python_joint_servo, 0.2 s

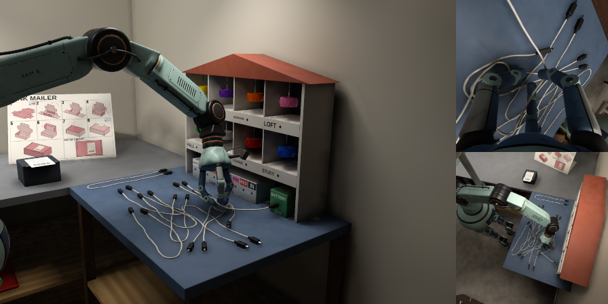R joints 1 58 62 151 -65 6, 593 -118 53, -16 -44 -89, -97 -10 22, 22, tips 0 -19 147, 15 12 147, -17 9 147. Torso joints 288. Base. Camera -17 -975 454, 58 78 -24, 80 -59 1
arm.servo_j([0.012, 1.020, 1.083, 2.637, -1.137, 0.100])
arm.gripper.move(0.022)
arm.move_thumb(0.000, -0.019, 0.147)
arm.move_index(0.015, 0.012, 0.147)
arm.move_middle(-0.017, 0.009, 0.147)
torso.move(0.288)
base.move(0.000, 0.000, 0.000)

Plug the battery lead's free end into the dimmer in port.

arm.servo_j([0.059, 0.990, 1.103, 2.738, -1.074, 0.024])
arm.move_thumb(0.000, -0.020, 0.147)
arm.move_index(0.016, 0.010, 0.147)
arm.move_middle(-0.016, 0.009, 0.147)
